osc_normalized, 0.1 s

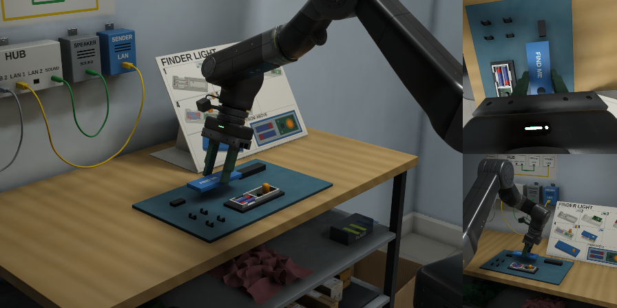R 685 220 51, -9 34 -93, 96 26 0, 44. Camera -533 878 602, 82 -47 -34, -50 -87 0

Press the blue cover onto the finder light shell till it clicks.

[-0.118, -0.071, 0.008, -0.002, 0.008, 0.011, 0.37]
